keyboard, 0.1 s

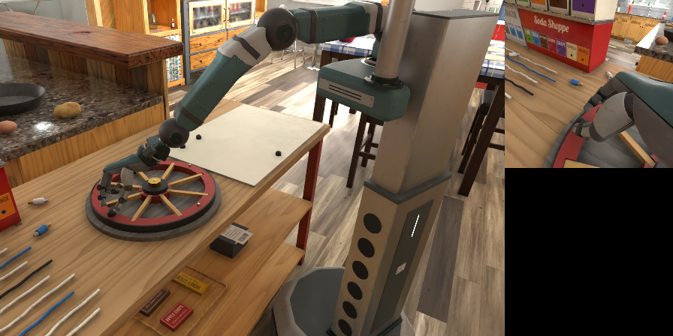R -328 545 759, -18 82 -53, -96 -3 29, 15, tips 15 26 125, 16 67 126, 6 44 74. Base. Camera 617, 2 49 87, 100 -5 0

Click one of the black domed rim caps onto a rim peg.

> r14 s1 i3 q3 x10
